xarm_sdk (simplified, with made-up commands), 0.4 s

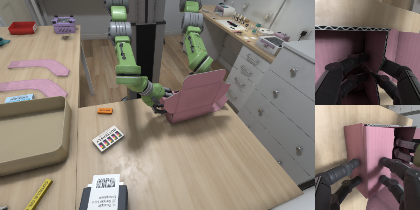R 544 -91 72, -2 66 -75, -2 75 66, 35, tips 18 -21 147, 18 30 149, -18 30 149, -18 -19 147. L 524 117 27, -6 37 -93, -3 93 37, 0, tips 18 9 147, 18 -5 145, -18 -5 140, -18 10 142. Base. Camera 972 -339 566, -63 30 -71, 35 93 8
right.set_servo_cartesian([543.9, -90.9, 71.9, 139.0, 0.1, -178.5])
right.set_gripper_position(237)
right.move_thumb(17.5, -21.4, 147.1)
right.move_index(18.4, 29.7, 148.9)
right.move_middle(-18.4, 29.6, 148.9)
right.move_ring(-18.4, -19.5, 147.0)
left.set_servo_cartesian([524.0, 117.4, 26.9, 158.0, -2.6, -177.3])
left.set_gripper_position(0)
left.move_thumb(17.8, 8.5, 147.2)
left.move_index(18.4, -4.7, 145.0)
left.move_middle(-18.4, -5.2, 140.2)
left.move_ring(-18.4, 9.9, 142.5)
base.move(0.0, 0.0, 0.0)

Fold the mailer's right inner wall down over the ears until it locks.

right.set_servo_cartesian([544.0, -86.7, 66.4, 154.5, 1.1, -178.9])
right.set_gripper_position(180)
right.move_thumb(18.2, -21.6, 146.8)
right.move_index(18.4, 20.2, 145.6)
right.move_middle(-18.4, 21.1, 145.6)
right.move_ring(-18.4, -25.4, 145.8)
left.set_servo_cartesian([522.2, 118.2, 23.1, 164.9, -2.8, -177.3])
left.move_thumb(18.0, -15.8, 133.4)
left.move_index(18.4, 24.9, 126.4)
left.move_middle(-18.4, 4.1, 135.9)
left.move_ring(-18.4, -3.4, 136.2)
base.move(0.1, 0.0, 0.0)
